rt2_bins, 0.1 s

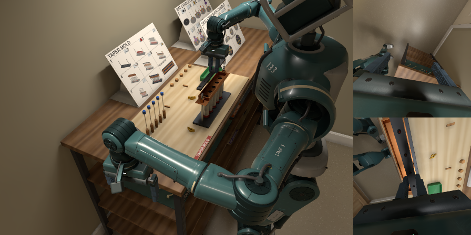R 335 -270 1069, 2 0 -100, 97 -26 1, 19. L 451 449 1108, 0 0 -100, 100 -8 0, 110. Base. Camera 202 853 1742, 21 -73 -65, -97 -23 -5

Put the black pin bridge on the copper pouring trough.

0 125 131 127 128 128 128 235 128 128 128 128 128 128 0 128 128 128
